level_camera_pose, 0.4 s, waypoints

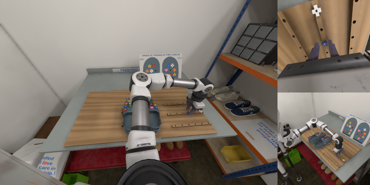R 356 528 403, 0 100 0, 9 0 -100, 31. Base. Camera 571, 0 66 75, 100 0 0
R589632351500600500509500400031 B500500500

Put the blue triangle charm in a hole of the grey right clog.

R589632351500600500509500400000
